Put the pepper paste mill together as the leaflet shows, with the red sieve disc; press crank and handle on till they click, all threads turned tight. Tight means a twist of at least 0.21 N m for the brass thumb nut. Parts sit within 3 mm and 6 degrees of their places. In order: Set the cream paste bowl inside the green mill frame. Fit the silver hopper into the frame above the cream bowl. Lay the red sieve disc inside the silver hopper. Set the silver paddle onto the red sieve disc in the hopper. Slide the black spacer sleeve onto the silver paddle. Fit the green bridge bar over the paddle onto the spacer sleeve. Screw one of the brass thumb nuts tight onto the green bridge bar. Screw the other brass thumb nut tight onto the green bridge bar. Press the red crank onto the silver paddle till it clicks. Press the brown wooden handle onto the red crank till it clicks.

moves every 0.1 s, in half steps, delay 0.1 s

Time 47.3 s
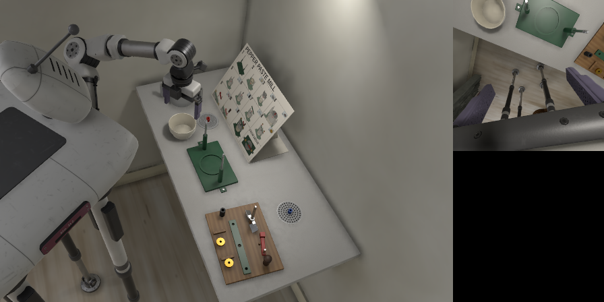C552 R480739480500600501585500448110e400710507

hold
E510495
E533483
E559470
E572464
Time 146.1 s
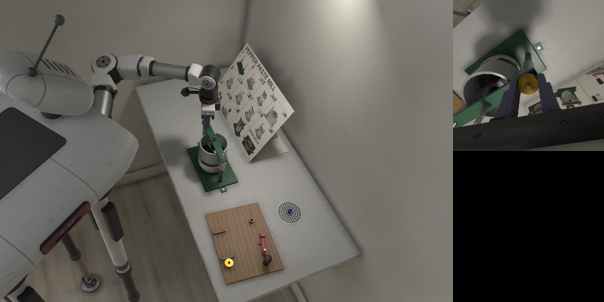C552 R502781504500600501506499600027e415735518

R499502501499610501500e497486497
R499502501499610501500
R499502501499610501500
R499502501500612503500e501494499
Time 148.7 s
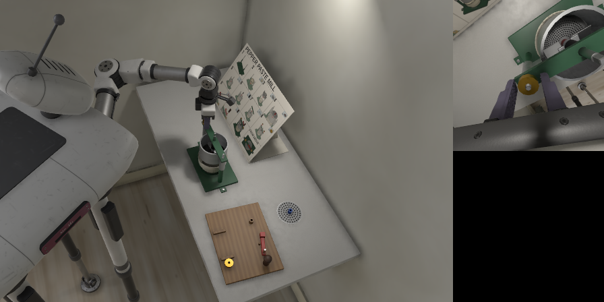C552 R502781504500600501512501401037e416740519

R500498500500406500500
R501498501501394499500
R501500501501390499500
R500500500500390500500
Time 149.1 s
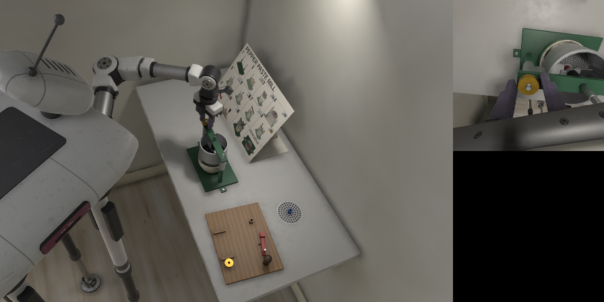C552 R502781504500600501574501433037e415736518

R500500500500390500500
R500500500501388499500
R499500501501388499500
R500498500500390497500
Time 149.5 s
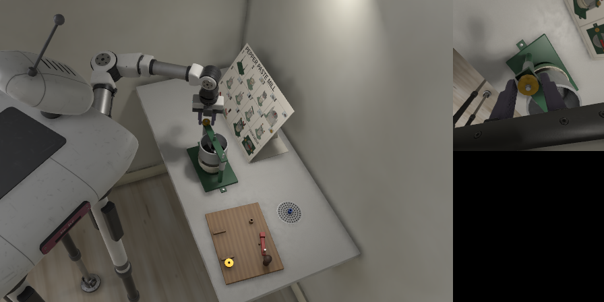C552 R502781504499600501599500511037e414730517

R500500500499390499500
R500500500500390500500
R500500500500390500500
R500500500501390499500e499490496
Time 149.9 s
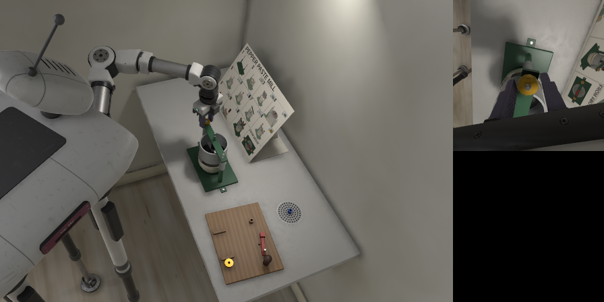C552 R502781504499600501559500581037e414724515

R500500500501390499500
R500500500501390499500e500506503
R500498500501390499500e499510504
R500500500499390499500
